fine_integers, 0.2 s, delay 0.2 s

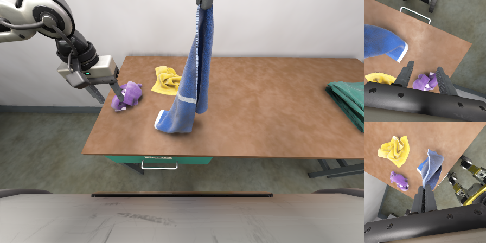R 416 -42 1271, 14 13 -98, -73 -65 -19, 3. L 375 225 1053, 0 0 -100, -13 99 0, 51. Base. Head 0 58. Camera 109 0 1338, 53 0 -85, 0 -100 0
41568,-4180,127083,-27035,12096,-1050,336,37543,22471,105274,-2011,31326,-49,5065,0,0,0,-7,10111

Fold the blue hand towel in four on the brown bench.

41567,-4180,127111,-27022,12091,-1064,59,37540,22471,105274,-2011,31326,-48,5065,-5,2,2,-24,10099
